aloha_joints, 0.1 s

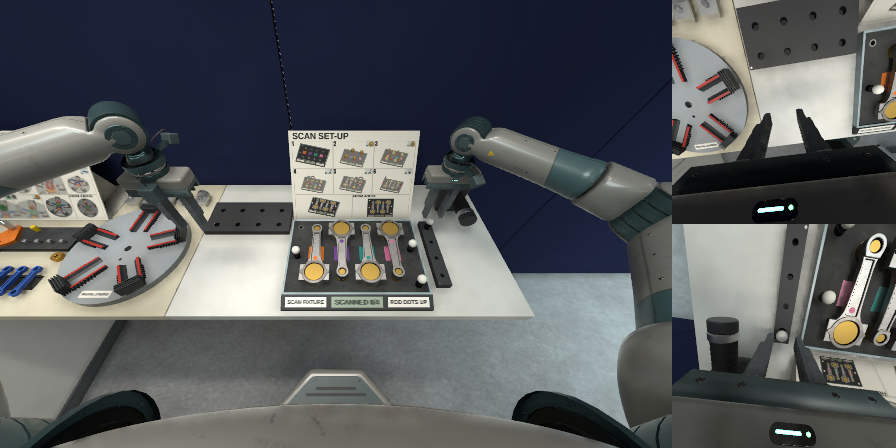R joints 76 49 -78 99 -99 93 49, 616 -308 78, 0 0 -100, 0 100 0, 38. L joints 87 67 -84 119 91 -94 -127, 504 373 153, 0 0 -100, 0 -100 0, 46. Torso joints 701. Base. Head 0 50. Camera 132 0 602, 64 0 -77, 0 -100 0
[1.527, 1.163, -1.464, 2.082, 1.585, -1.635, -2.222, 0.36, 1.322, 0.853, -1.360, 1.732, -1.728, 1.617, 0.856, 0.30, 0.701, 0.000, 0.000, 0.000, 0.001, 0.871]

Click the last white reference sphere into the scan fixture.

[1.527, 1.163, -1.464, 2.082, 1.585, -1.635, -2.222, 0.36, 1.316, 0.856, -1.363, 1.728, -1.737, 1.611, 0.849, 0.30, 0.701, 0.000, 0.000, 0.000, -0.001, 0.872]
